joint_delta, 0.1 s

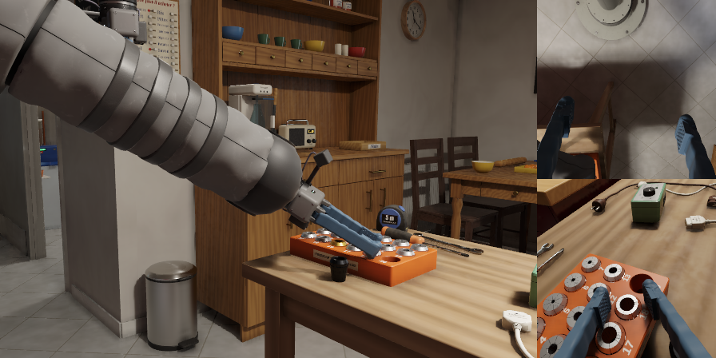R joints 58 21 -71 70 53 -134 -26, 687 -325 56, 35 -79 -50, -91 -41 0, 39. L joints 113 24 -91 110 -103 110 -153, 415 33 298, 0 0 -100, 38 92 0, 124. Camera -67 -685 286, 78 62 -14, 62 -78 1

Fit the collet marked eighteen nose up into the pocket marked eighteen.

R500501503504503494501507
